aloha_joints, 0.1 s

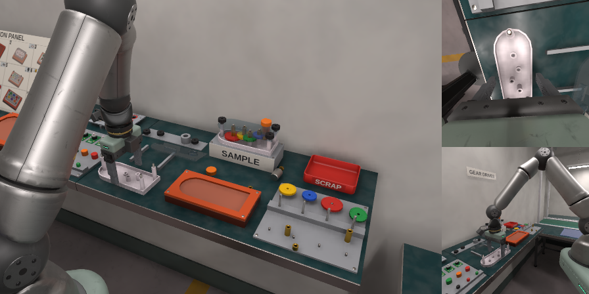R joints 47 35 40 117 -35 40 -39, 476 -118 25, 0 0 -100, 80 -60 0, 88. Torso joints 516. Base. Camera -342 -247 601, 83 -14 -54, -16 -99 0
[0.828, 0.617, 0.694, 2.034, -0.603, 0.703, -0.673, 0.80, 0.516, 0.000, 0.000, 0.000]

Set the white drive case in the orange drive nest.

[0.812, 0.634, 0.674, 2.038, -0.621, 0.680, -0.658, 0.80, 0.516, 0.000, 0.000, 0.000]
